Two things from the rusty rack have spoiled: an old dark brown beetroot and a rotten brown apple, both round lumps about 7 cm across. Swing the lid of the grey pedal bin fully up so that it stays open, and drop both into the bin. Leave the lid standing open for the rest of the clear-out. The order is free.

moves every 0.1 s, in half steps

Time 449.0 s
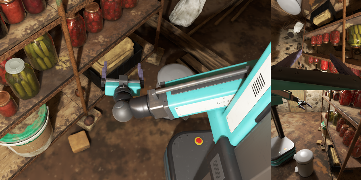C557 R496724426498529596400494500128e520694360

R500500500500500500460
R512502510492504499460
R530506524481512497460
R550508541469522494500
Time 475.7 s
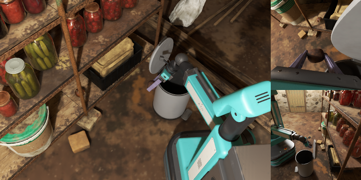C557 R540845482444582489535535587073e588788466

R594482551522482511500
R596498553524482511500
R594522551525484508500
R589544546525486507500
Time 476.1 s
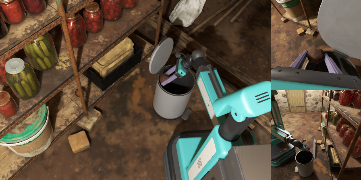C557 R561845493438579495521522595073e607790471

R577566542523488505500
R566578537523490503500
R551582529520490501500
R537576519518492499521
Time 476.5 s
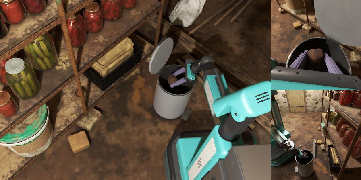C557 R575860500436577503512507599073e620803474

R524560513512496498500
R515542508508498499500
R507522505
hold
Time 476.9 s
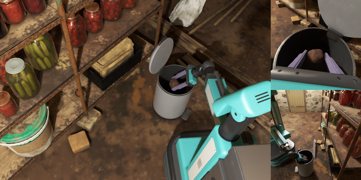C557 R578870502436576506510500600089e623811474

hold
hold
hold
hold
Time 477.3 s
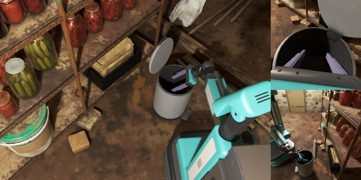C557 R578870502436577506510500599094e623811473

hold
hold
hold
hold
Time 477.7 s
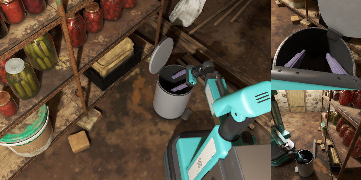C557 R578870502436577506510500599094e623811473

hold
R497472496498496500500
R493444491494494499500
R479422481488492500500
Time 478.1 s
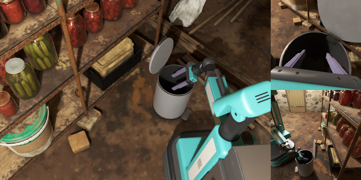C557 R577862501436577502507503600094e622806474

R464412473486490498500
R446414459485488496500
R434424447487488496500
R425440438487490494500
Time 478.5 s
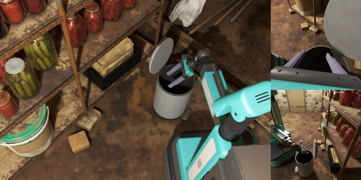C557 R565845492439579490500513599094e613791475

R420452433489492493500
R415462431491492491500
R414466433493492491500
R407474441495494491500
